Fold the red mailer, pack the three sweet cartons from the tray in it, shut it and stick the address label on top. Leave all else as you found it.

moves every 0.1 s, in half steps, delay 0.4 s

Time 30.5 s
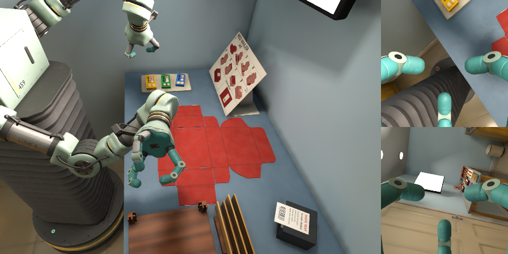C547 R489603313495488401532594487051t500466635i529516634m471516634e435649354 L462619463482586548598517506051t500534635i529483635m471483635e438561497

R493480523453500500500 L540486489482458509500
R493482523453500500500 L545490494480458505500
R492486526452500501500 L551496499478458502500
R492486526451500500500 L554504507477458497500
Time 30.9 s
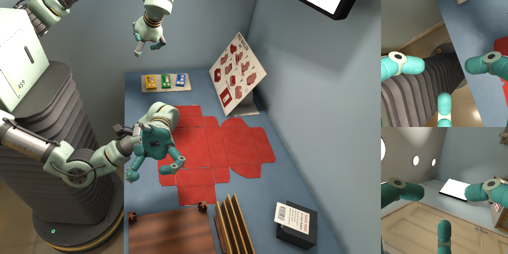C547 R489597316495457410533585458051t500466635i529517634m471517634e432651345 L467615459463586535591526533051t500534635i529483635m471483635e439559489

R492490526452500501500 L555518518481458493500
R492492526453500500500 L554530528487456489500
R492494526453500500500 L547546535495456489500
R491498527452500499500e488490458 L538558543503456489500
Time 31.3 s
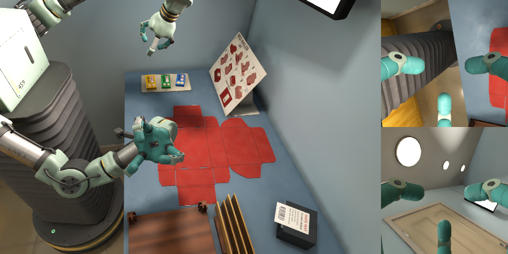C547 R488594320495437423532572439051t500466635i529517634m471517634e430652339 L475615457455588516581533549051t500534635i529483635m471483635e441562487

R490500525452500499500 L526568543510456489500
R490504525452500499500 L517572539514456489500
R488504523452502499500 L509572530518458487500
R488508523452502499500 L503570524518458484500
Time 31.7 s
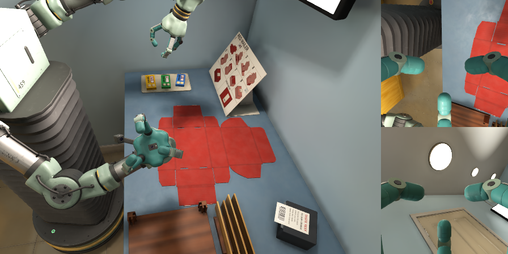C547 R488592325495418443531553421051t500466635i529517634m471517634e426653331 L485620461458591498568533566051t500534635i529483635m471483635e444570490

R486508523452502499500 L498564515516460481500
R485510521452502499500 L495560508514458480500
R485510521453502496500 L491550496510458478500
R484512519453502496500 L488542488507458477500
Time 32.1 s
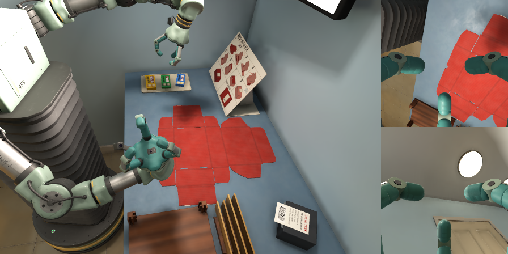C547 R486593330495405469531528409051t500466635i529517634m471517634e423651324 L489633467465593496551523583051t500534635i529483635m471483635e445579498

R483512518453500496500 L486532481502460476500
R482514516453502496500 L485524476496460474500e486552539
R483514515452502494500 L482516471492462475500e481556542
R483514515454502493500 L482512471490464476500
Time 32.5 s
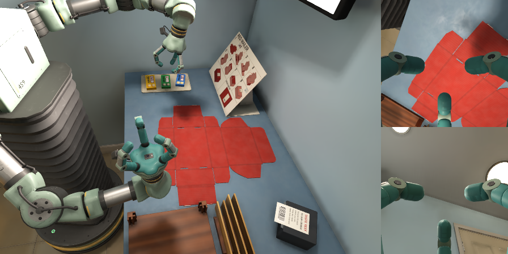C547 R484596335494400500530498405051t500466635i529517634m471517634e420649316 L489644468479598496528510595051t500534635i529483635m471483635e442590510

R485512514453502491500 L488504479492474484500
R482514513454502490500 L491502489
R485516509453502491500 L495500496498494497500
R485514509453502491500 L497498499
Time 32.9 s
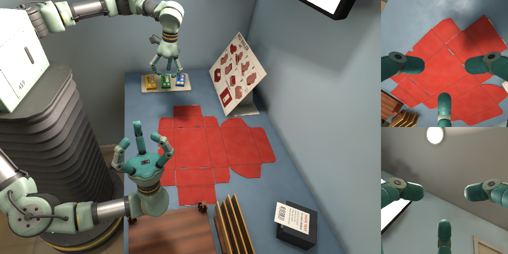C547 R482598338491404528529471409051t500466635i529517634m471517634e417644310 L487648463495599490508510599051t500534635i529483635m471483635e439598518

R485514507454502490500
R485512507454502490500
R487514506453502489500
R489512505453502489500
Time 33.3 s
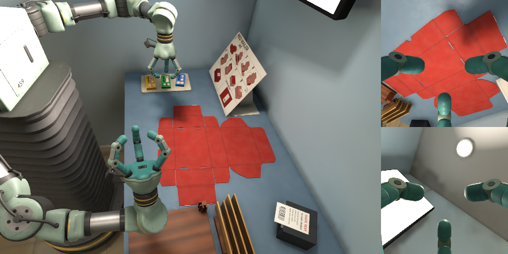C547 R480602341488414550526449418051t500466635i529517634m471517634e417641307 L486649462500599488501512599051t500534635i529483635m471483635e438600520

R490512503453502489500
R492510502456502489500
R495506503470502493500
R495500503484500496500
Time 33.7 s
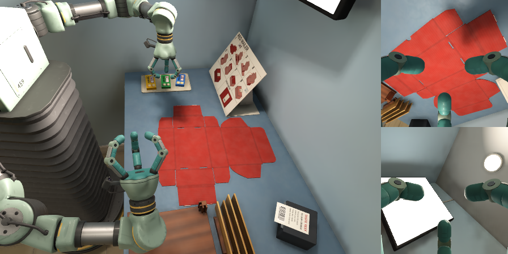C547 R478605342485432572522427435051t500466635i529517634m471517634e416635303 L486649462500599488501512599051t500534635i529483635m471483635e438601520

hold
hold
hold
hold
